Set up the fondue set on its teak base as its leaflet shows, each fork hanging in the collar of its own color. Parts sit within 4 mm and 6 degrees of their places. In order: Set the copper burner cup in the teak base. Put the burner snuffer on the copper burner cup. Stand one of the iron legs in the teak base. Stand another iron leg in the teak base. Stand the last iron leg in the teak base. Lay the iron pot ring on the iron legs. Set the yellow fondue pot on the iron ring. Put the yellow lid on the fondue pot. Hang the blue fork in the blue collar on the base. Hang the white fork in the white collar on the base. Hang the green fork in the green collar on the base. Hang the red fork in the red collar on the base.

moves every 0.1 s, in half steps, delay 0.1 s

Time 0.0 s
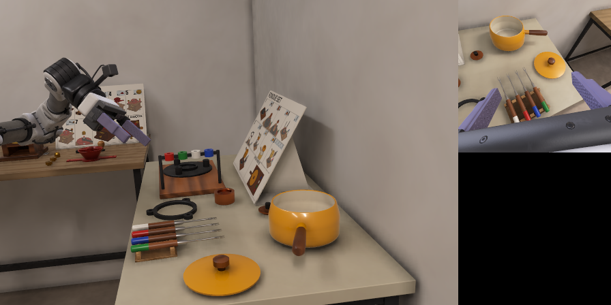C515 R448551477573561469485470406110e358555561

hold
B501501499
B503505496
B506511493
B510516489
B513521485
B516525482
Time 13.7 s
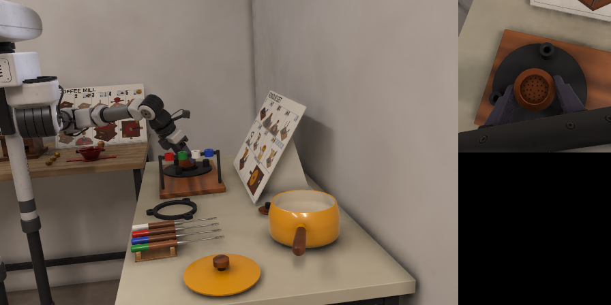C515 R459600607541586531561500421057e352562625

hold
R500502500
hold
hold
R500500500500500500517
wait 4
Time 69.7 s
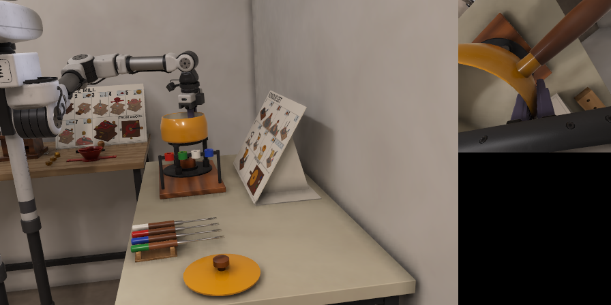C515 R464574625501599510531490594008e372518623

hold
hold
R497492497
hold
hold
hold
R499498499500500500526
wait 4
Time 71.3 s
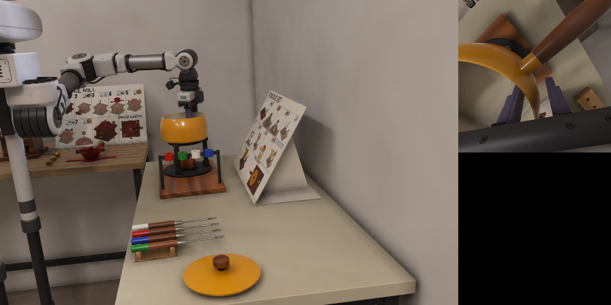C515 R463570624501599510531490594034e372515622

R500430492
R500430492
R500438494
R500454497
R500472497
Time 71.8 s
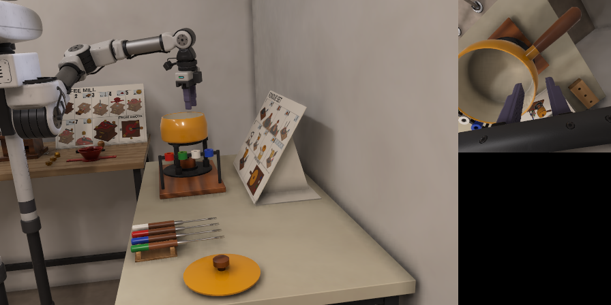C515 R463554622502599510531490594034e373509620

R500488500
hold
R500500500
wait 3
R501502501
hold
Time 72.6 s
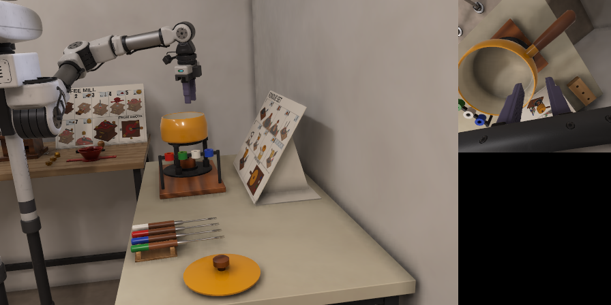C515 R463550622501599510531490594034e373508619

hold
hold
Re504510504
Re508528512
R503500500e512542516
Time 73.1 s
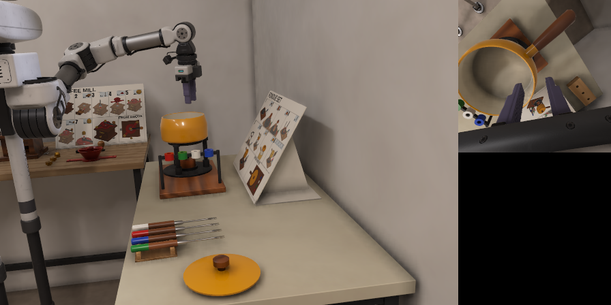C515 R463550622501599510531490594034e373508619

Re512536513
R500500500
hold
hold
hold
B499500500
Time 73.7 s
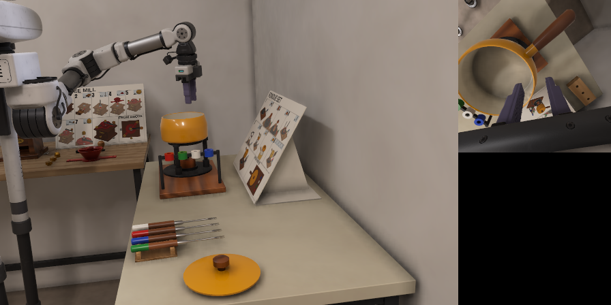C515 R464551622501599510531490594034e375515622

B493498500
B480494500
B466489501
B454486501
B446484501
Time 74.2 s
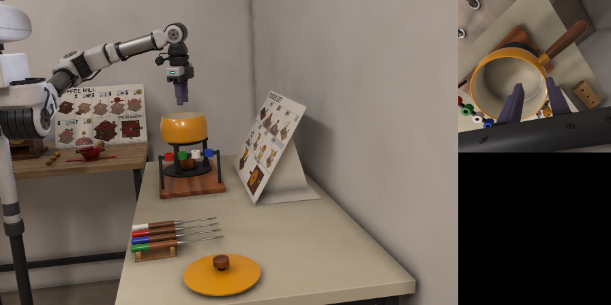C515 R454551618501599510531490595034e368515619

B442483501
B443482501
B447483501
B454486501
B465489501
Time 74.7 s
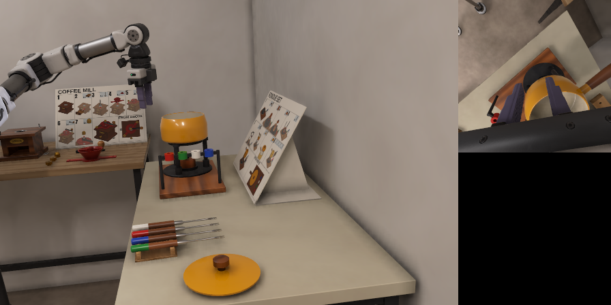C515 R423550604501599510531490595034e335515604

B478493500
hold
hold
hold
hold
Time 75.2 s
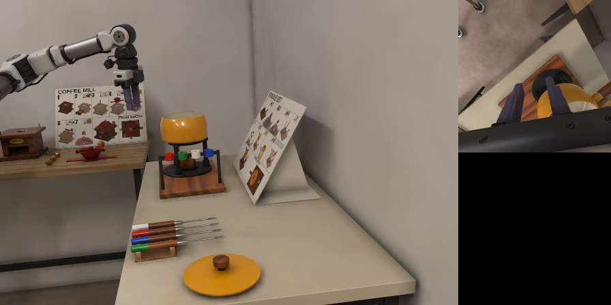C515 R418551602501599510531490595034e329515602

hold
hold
hold
R508506479499512499524
R519512455500526497500
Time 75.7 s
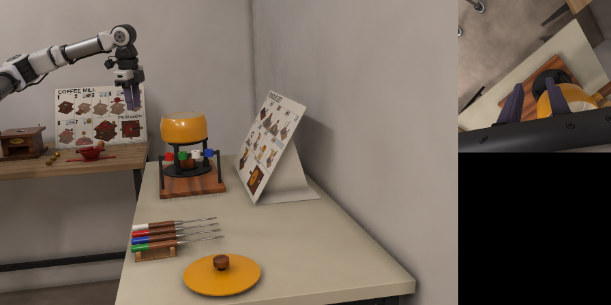C515 R418551601502600510534490594034e330515602

R531518431500540494500
R536524412499550493500
R541526403499556493500
R542528398499558493500
R542528398499558493500e550528498
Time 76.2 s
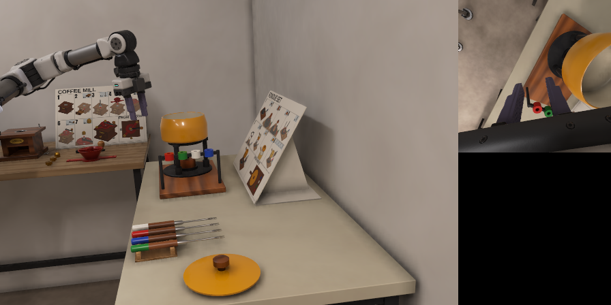C515 R427556580511599507567487573038e335519602

R542528398500558492500e553530495
R542528398503558492500e557526491
R541526400503558492500
R541526397505558490500
R541528397506558489500
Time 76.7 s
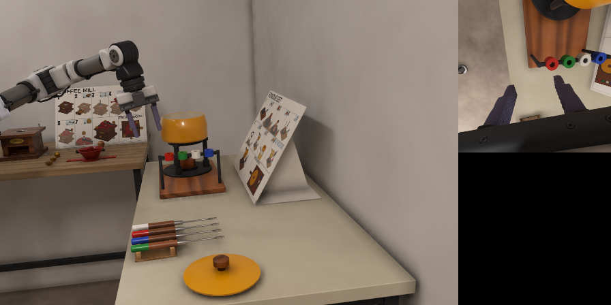C515 R440564550522598501595479522058e353526599

R542528398508556488500
R541526400506556486500
R541526400508556488500
R542528398509556486500
R542526398511556485500
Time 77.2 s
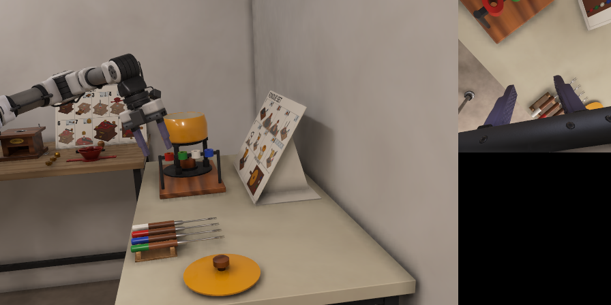C515 R450571525531595495592469475058e367529593

R541526400513556485500
R541526400515554484500
R542526398516554482500
R542526398516554482500
R541526400515552481500
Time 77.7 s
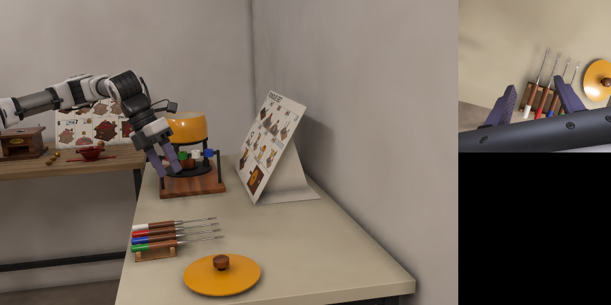C515 R462579495541591489557465426058e387532577

R541526400516552479500
R541526400519552480500
R542526398521550481500
R541526400522550480500
R541526400522550477500
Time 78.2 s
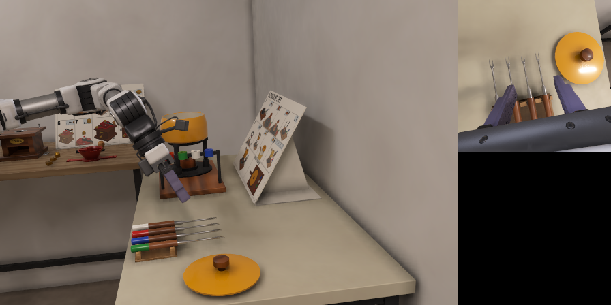C515 R473586468550585483510475404058e401534558

R542526401522548477500
R542524404522546480500
R538522411522544480500
R528516430516534482500
R519510455509522489500
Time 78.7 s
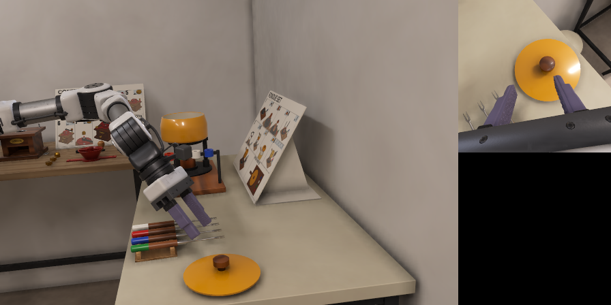C515 R483593443557579477467497406058e408537537

R511504479503510494500
hold
R500500500500500500500
R501500501
hold
R501504499
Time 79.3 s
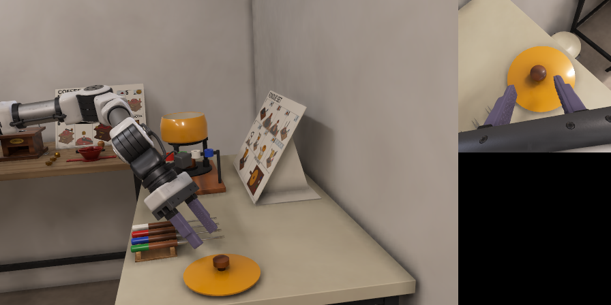C515 R484593441558578476463500407058e409537535

R510518491
R520534484
R528544480
R529544481
R523538487
